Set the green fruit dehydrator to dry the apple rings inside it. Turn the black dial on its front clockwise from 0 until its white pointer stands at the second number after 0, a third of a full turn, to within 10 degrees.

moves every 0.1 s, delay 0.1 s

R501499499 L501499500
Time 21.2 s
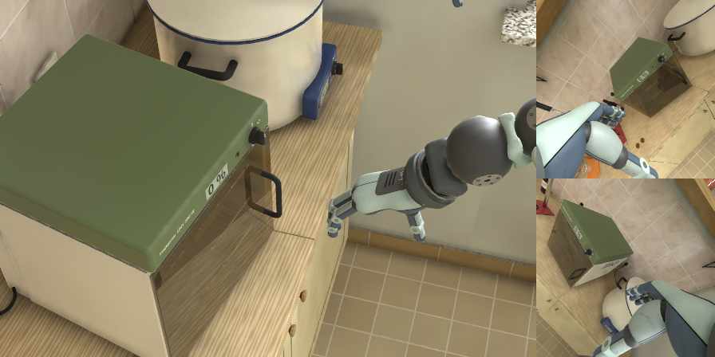C549 R550705513501600500404501529081t513490603i518589604m503590605r489590602e636674514 L528713415500600500596500472080t513510603i518411604m503411605r489410602e589674355

L499503502503501501500t500497501i500503501m500504500r500504500
R502500500 L495508506508503503500t500493501i500507501m500507500r500507500
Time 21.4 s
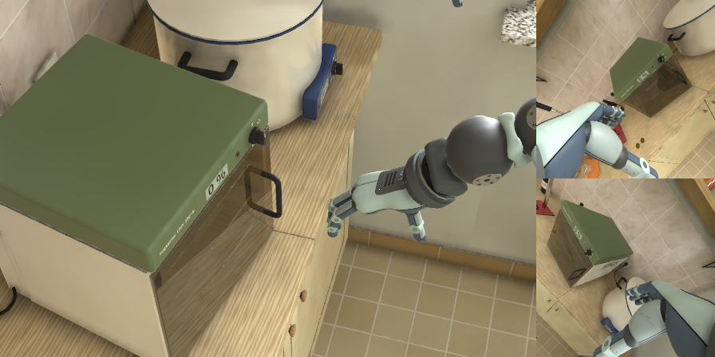C549 R550705513501600500404501529081t513490603i518589604m503590605r489590602e636674513 L527713416499600501596501472080t513510603i518412604m503411605r489411602e588675355

L491513509514504505500t500490501i500510501m500510500r500510500
L489515510517504505500t500489500i500510500m500511500r500511500
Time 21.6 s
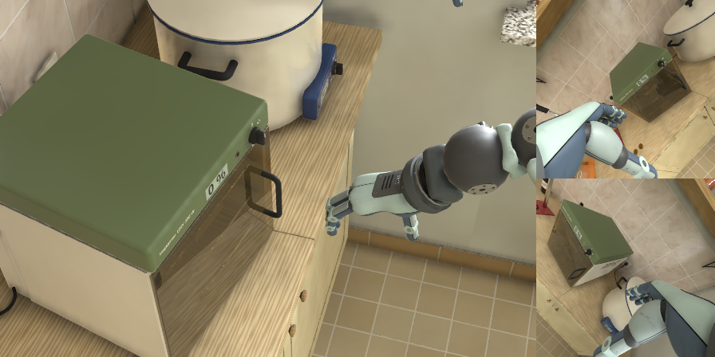C549 R550705514501600499404501529081t513490603i518589604m503590605r489590602e636674514 L525716419497599510595506469073t513504605i518418606m503417605r490417602e586678350

L488516511518504505500t500489500i500510500m500511500r500511500
L488516512518504506500t500489500i500510500m500511500r500511500
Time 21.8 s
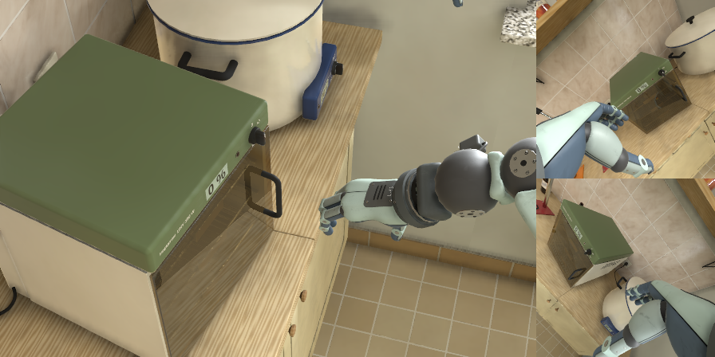C549 R550705513501600500404501529081t513490603i518589604m503590605r489590602e636674514 L523719421495597523594513467060t513497605i518425605m503424605r490424602e583683344

L488517513518503506500t500489500i500511500m500511500r500511500
L489517513519503506500t500489500i500511500m500511500r500511500
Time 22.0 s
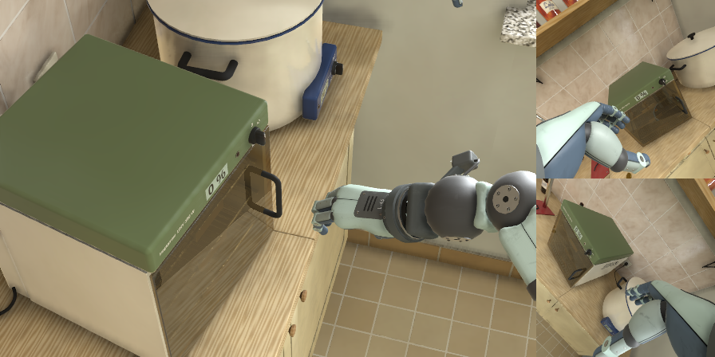C549 R550705513501600500404501529081t513490603i518589604m503590605r489590602e636674514 L520723425492593536592521467047t513490605i518431606m503431605r490431602e580689340

L489517512519502506500t500489500i500511500m500511500r500511500
L488516512519501506500t500491500i500505500m500505500r500505500
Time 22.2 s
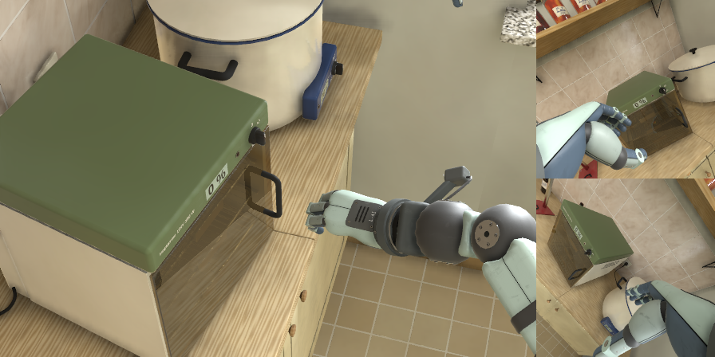C549 R550705513501600500404501529081t513490603i518589604m503590605r489590602e636674514 L517726428490587548591528469033t513484605i518438606m503438605r490438602e577695335

L488516513518500506500t500497500i500505500m500505500r500505500
L489517513518500506500t500497500m500503500
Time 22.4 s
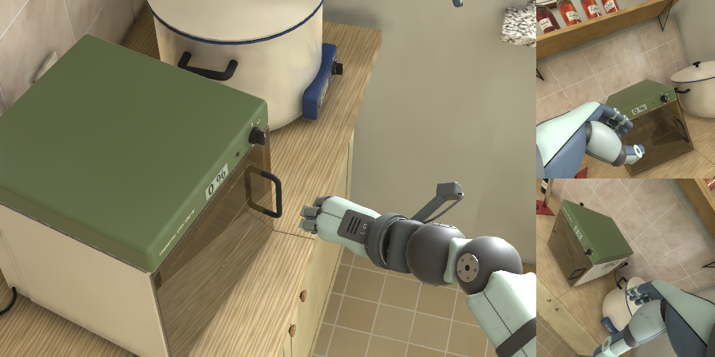C549 R550705513501600500404501529081t513490603i518589604m503590605r489590602e636674514 L515729431487579560589535473027t513480605i518441606m504440605r490440602e575701333

L489516513518499505500t501492498i500507499m500504499
L490515513519497505500t500499500i500501500m500501500
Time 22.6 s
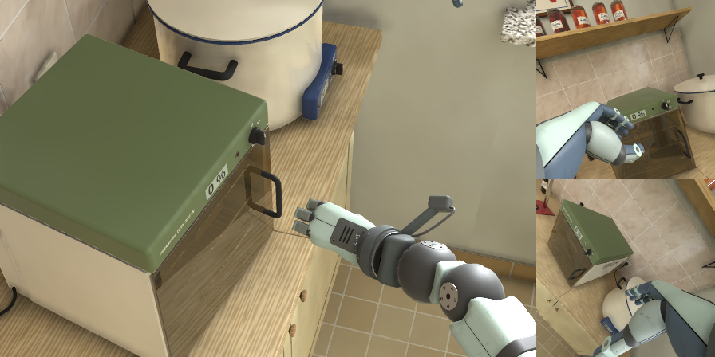C549 R550705513501600500404501529081t513490603i518589604m503590605r489590602e636674514 L512733435485570570588541478022t513478604i518444605m504443605r490442602e572707332

L490514514519496505500t499500500
L491514515518495504500
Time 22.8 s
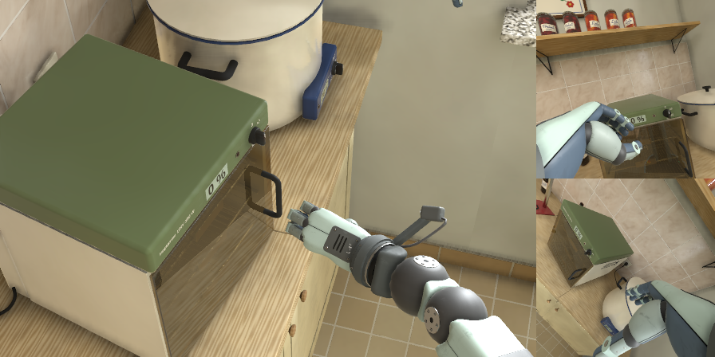C549 R550705513501600500404501529081t513490603i518589604m503590605r489590602e636674514 L510735438481559578588546487021t513477604i518444605m504443605r490443602e570712332

L492512516517494503500t500501500
L494511516517493503500
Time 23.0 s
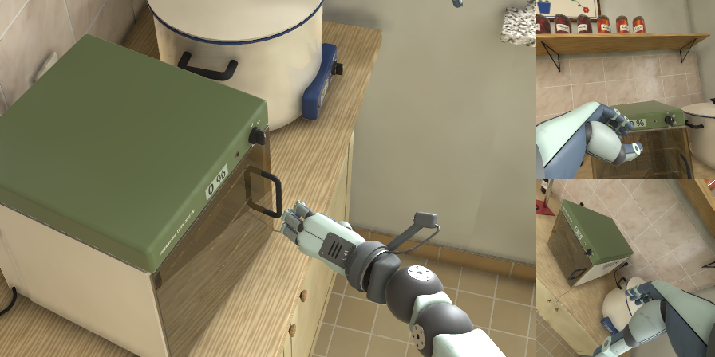C549 R550705513501600500404501529081t513490603i518589604m503590605r489590602e636674514 L508738442477549584587548496022t512478604i518443606m504443605r490443602e566716335

L495510517517491502500e480525519
L495509517517490501500
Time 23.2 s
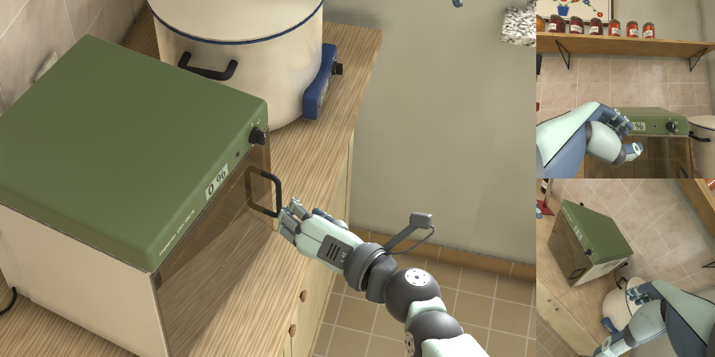C549 R550705513501600500404501529081t513490603i518589604m503590605r489590602e636674514 L506740445471538588587549507022t513478604i518443606m504443605r490443602e562721338

L495508518516489501500
L496508519515488500500
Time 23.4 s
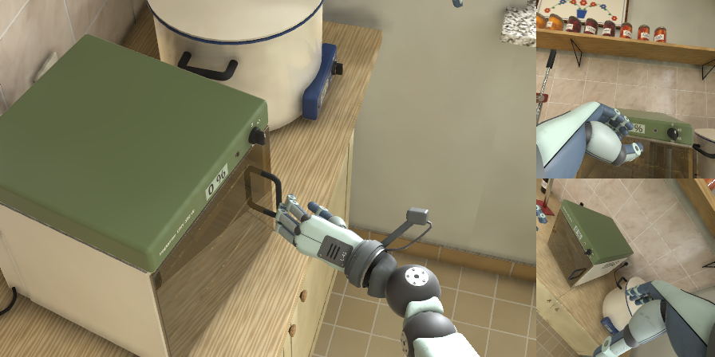C549 R550705513501600500404501529081t513490603i518589604m503590605r489590602e636674513 L505741449464528589586547520022t513478604i518443606m504443605r490443602e559726344

L497507520515488499500
L498506521515487498500
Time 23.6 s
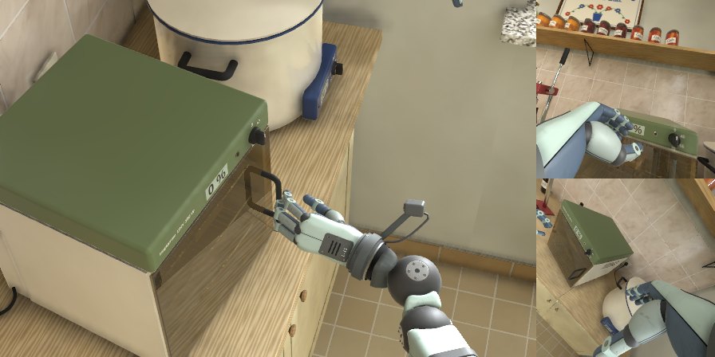C549 R550705513501600500404501529081t513490603i518589604m503590605r489590602e636674513 L504743453457519588585543532022t513478604i518443606m504443605r490443602e555730352

L498506521514486497500
L499505521513486497500
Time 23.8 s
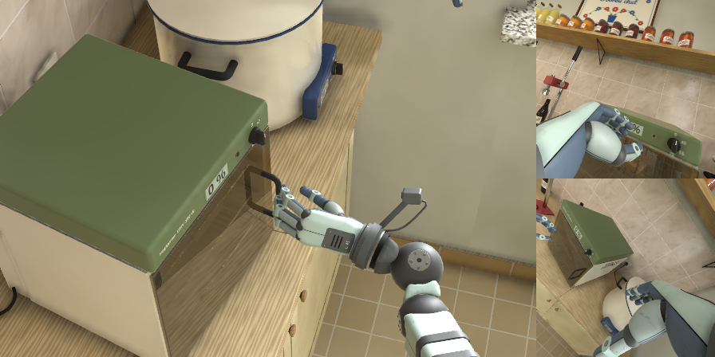C549 R550705513501600500404501529081t513490603i518589604m503590605r489590602e636674513 L503744458449512585582537544022t513478604i518443606m504443605r490443602e552732363

L499504521513486497500
L499503521513485496500
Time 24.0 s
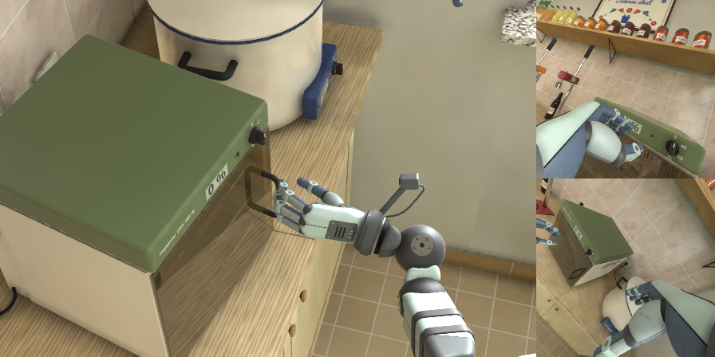C549 R550705514501600500404501529081t513490603i518589604m503590605r489590602e636674513 L502745462441506581578530555022t513478604i518443606m504443605r490443602e551733374

L500503522512485495500
L501503521511485495500
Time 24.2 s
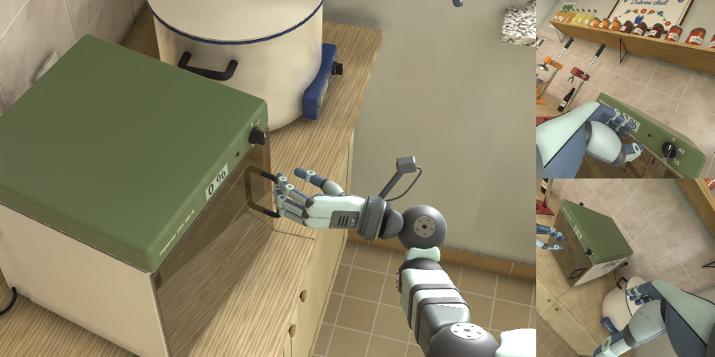C549 R550705514501600500404501529081t513490603i518589604m503590605r489590602e636674513 L502745467433502574573522565022t513478604i518443606m504443605r490443602e552734385

L500503521511485495500
L499503521511484495500
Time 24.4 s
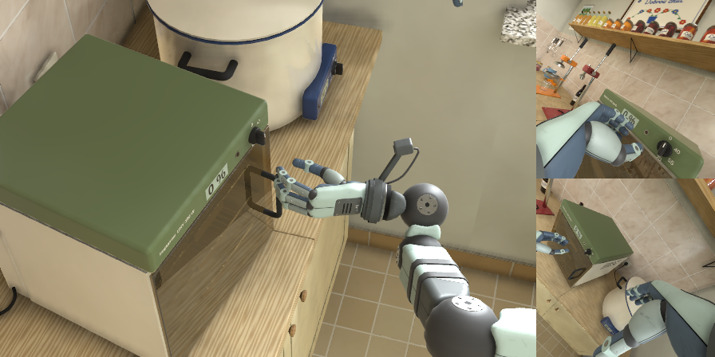C549 R550705514501600500404501529081t513490603i518589604m503590605r489590602e636674513 L502746471425499567566514574022t513478604i518443606m504443605r490443602e553736394

L500504519509486494500
L501503516507488495500
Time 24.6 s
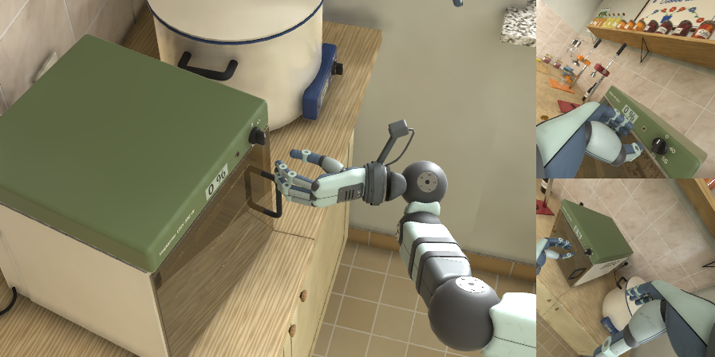C549 R550705514501600500404501529081t513490603i518589604m503590605r489590602e636674513 L501747476419499558558505581022t513478604i518443606m504443605r490443602e556740403

L500501509505492497500
hold
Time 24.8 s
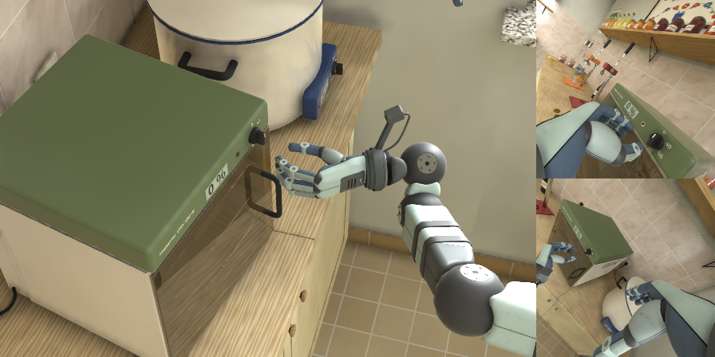C549 R550705514501600499404501529081t513490603i518589604m503590605r489590602e636674513 L501747478415499553553501585022t513478604i518443606m504443605r490443602e559743408

L501499498
L501499497500500500500
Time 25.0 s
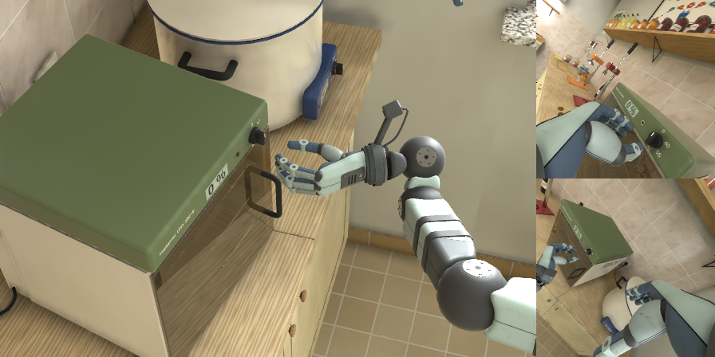C549 R550705514501600499404501529081t513490603i518589604m503590605r489590602e636674513 L501747478415499552552500585022t513478604i518443606m504443605r490443602e559743408

L501499498
L499498501
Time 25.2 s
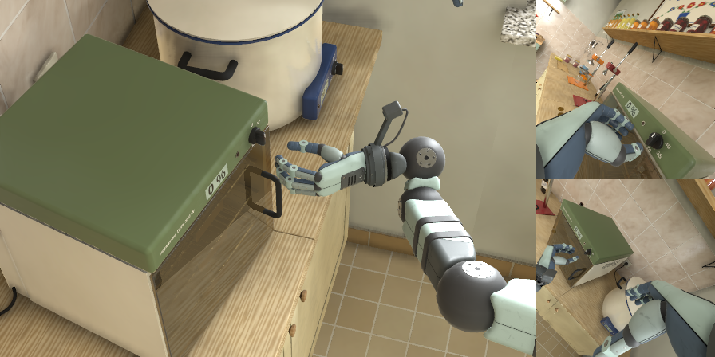C549 R550705513501600500404501529081t513490603i518589604m503590605r489590602e636674513 L501747478415499552552500585022t513478604i518443606m504443605r490443602e559743408

L496495503
L494494503500501500500
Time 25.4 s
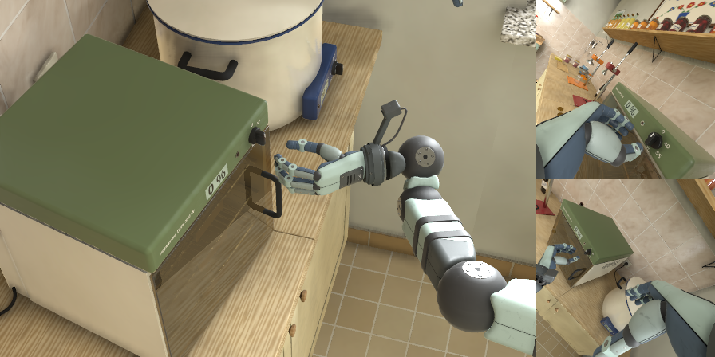C549 R550705514501600499404501529081t513490603i518589604m503590605r489590602e636674513 L500747479415499552552500585022t513478604i518443606m504443605r490443602e560744409

L493494503
L490495504
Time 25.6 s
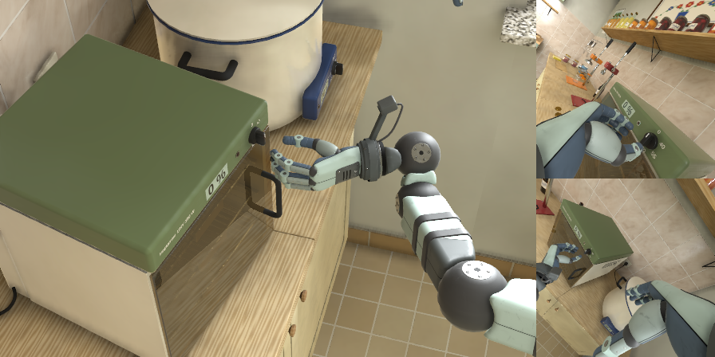C549 R550705514501600499404501529081t513490603i518589604m503590605r489590602e636674513 L498746480415499553553500585022t513478604i518443606m504443605r490443602e560745409

L488496506i500501500
L488498505t500497500i500505500m500504500r500504500
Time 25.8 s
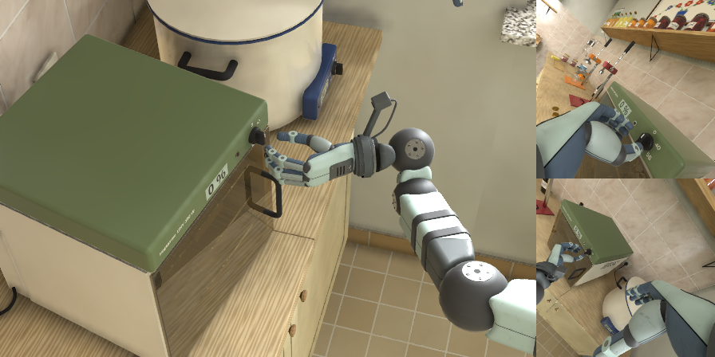C549 R550705514501600500404501529081t513490603i518589604m503590605r489590602e636674513 L495745482415499553553500585022t513478604i518443606m504443605r490443602e561747411

L491499504t500495500i500506500m500505500r500505500
L494499501i500506500m500505500r500505500
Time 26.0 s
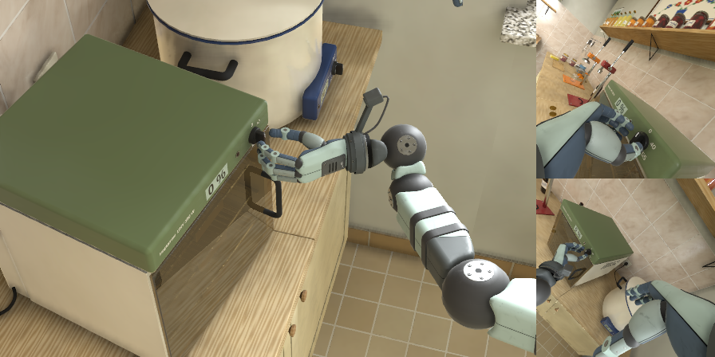C549 R550705514501600499404501529081t513490603i518589604m503590605r489590602e636674513 L493745483415499553553500585017t513476604i518447606m504446605r490446602e562748413

L498499499t500496500i500506500m500505500r500505500
Lt500496500m500505500r500505500
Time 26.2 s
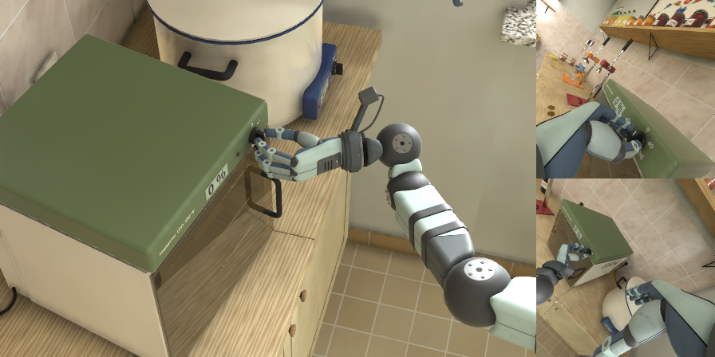C549 R550705514501600499404501529081t513490603i518589604m503590605r489590602e636674513 L492745484415499553553500585011t513473604i518450606m504449605r490448602e563749413

Lt500496500m500504500r500504500
L501499499t500496500
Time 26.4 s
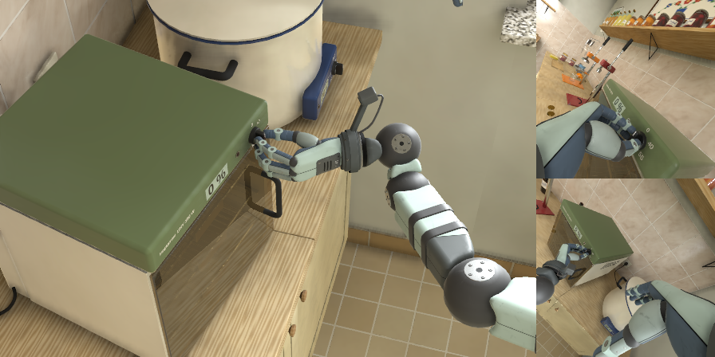C549 R550705514501600499404501529081t513490603i518589604m503590605r489590602e636674513 L492745484415499553553500585007t513472605i518452606m504452605r490451602e563749413

Lt500494498i500506498m500501499r500505500
L501499498497501502500t501487495i499510496m500503498r500506500
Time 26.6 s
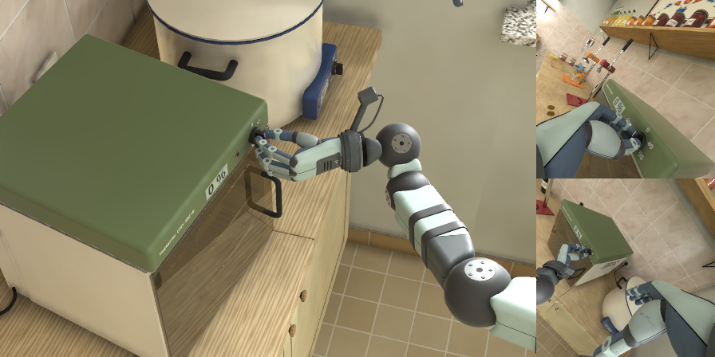C549 R550705514501600499404501529081t513490603i518589604m503590605r489590602e636674513 L492745484415499553553500585006t513471605i518453606m504452605r490453602e563749413

L501499498491501504500t501485494i499511496m500504498
L501498498484500508500t501487495i499510496e500498501
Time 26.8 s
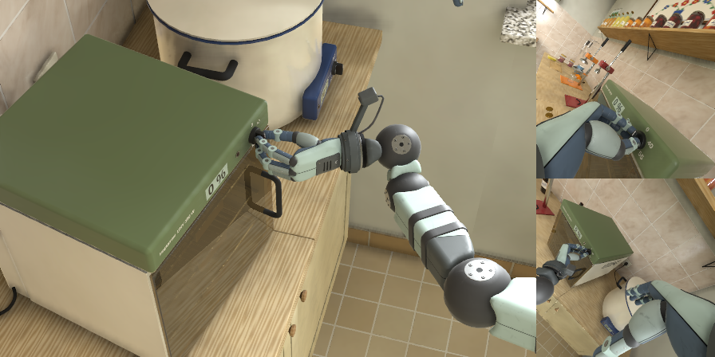C549 R550705514501600499404501529081t513490603i518589604m503590605r489590602e636674513 L492745484416499554553506584004t513469604i517453606m503453605r489457602e562748413

L502498498478500512500t501486494i500511495
L502498499473501515500
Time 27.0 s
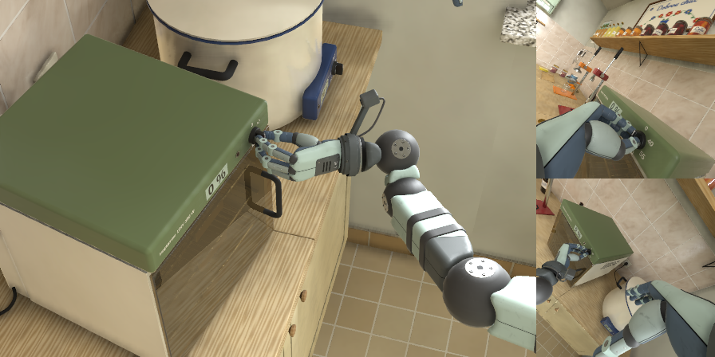C549 R550705514501600499404501529081t513490603i518589604m503590605r489590602e636674513 L492745484415500553552524582003t514469604i517452606m503454604r490458602e562747413

L502497499469501516500t500487495m500501499
L503497499468501516500t500486494i499512495m500502499
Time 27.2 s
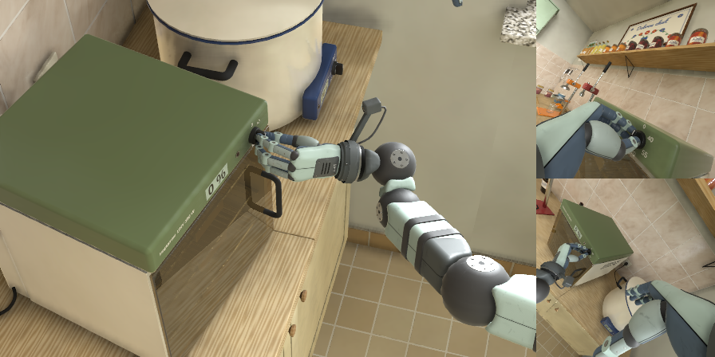C549 R550705514501600499404501529081t513490603i518589604m503590605r489590602e636674513 L492745484416501554548547574003t514470604i518453605m503454604r490458602e561744412

L503497500468501517500t500484494i498512495
R502499499 L503498500468501517500t501483493i498513495m500503499r500501500
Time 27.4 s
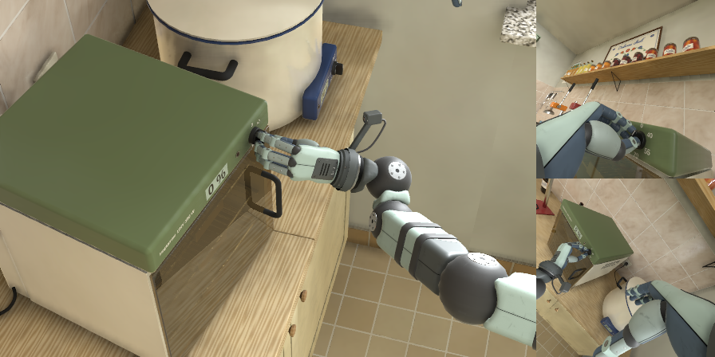C549 R550705514501600499404501529081t513490603i518589604m503590605r489590602e637674514 L492745484416502553540568561003t513470604i518453605m503454604r490458602e560741411

L503498500467500517500
L503498500467500516500i500514495
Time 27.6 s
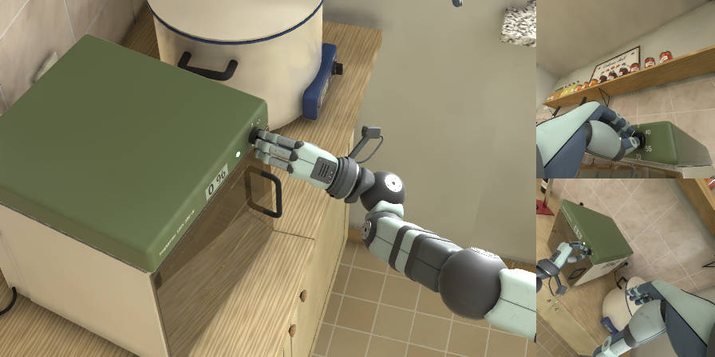C549 R550705514501600499404501529081t513490603i518589604m503590605r489590602e637674514 L492745484415502553529585543003t513469604i516453605m503454604r490459602e560737410

L503498500467501516500e500485497
L503498500468501516500t501484494i500513495
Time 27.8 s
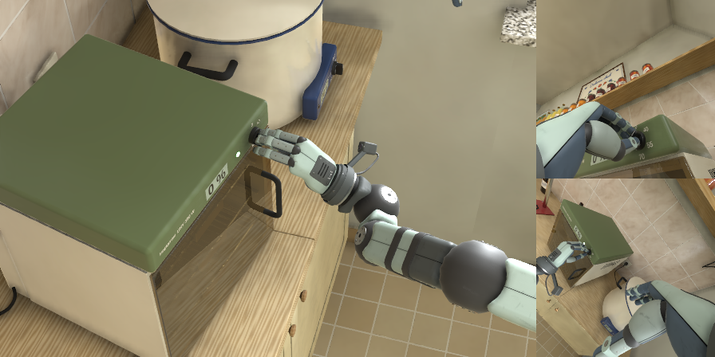C549 R550705514501600499404501529081t513490603i518589604m503590605r489590602e636674514 L492745484415504552518596522003t513470604i517453606m503455604r490459602e559732410

L503499500468501517500t500485495i500512496m500501500
L503499500469501516500t500487496i500510496
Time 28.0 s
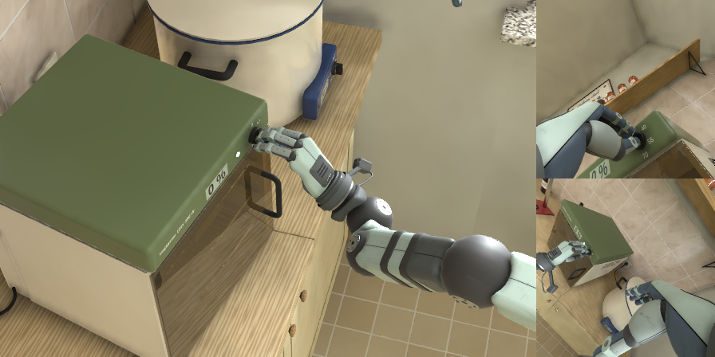C549 R550705514501600500404501529081t513490603i518589604m503590605r489590602e636674513 L492745484414504552504600500003t513470604i517453606m503455604r490459602e560728410

L503499500470501515500t499488496m501500500
L502499501475501512500t499490497i500508497
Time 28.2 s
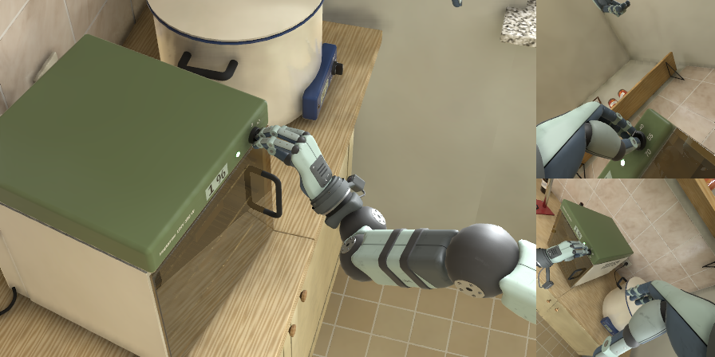C549 R550705514501600500404501529081t513490603i518589604m503590605r489590602e636674513 L492745484414504551492597478004t513471604i517454606m503454605r490459602e561724411

L502499500482501509500t499492498i500506498m500499501
L503499500489500505500t499493498
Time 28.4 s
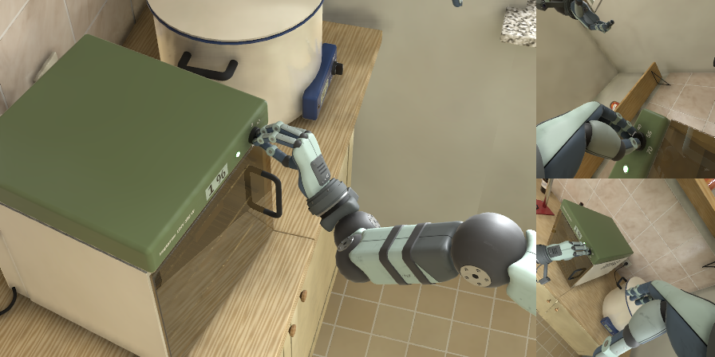C549 R550705514501600500404501529081t513490603i518589604m503590605r489590602e636674513 L492745484414505551484592465005t513471605i518454606m504454605r490459602e562721412

L502499500t499493498i499505498m499500500
L502499500499500500500t499494498m500500499
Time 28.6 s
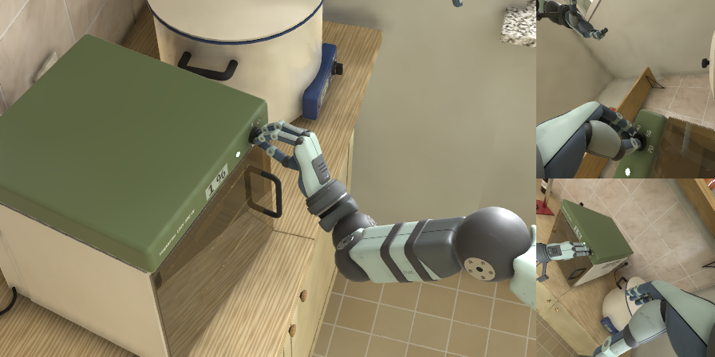C549 R550705514501600500404501529081t513490603i518589604m503590605r489590602e636674513 L492745484414505550483591461005t513472605i518454606m503454605r490459602e563720412

L502499499t499495498i500503498
Li500503499
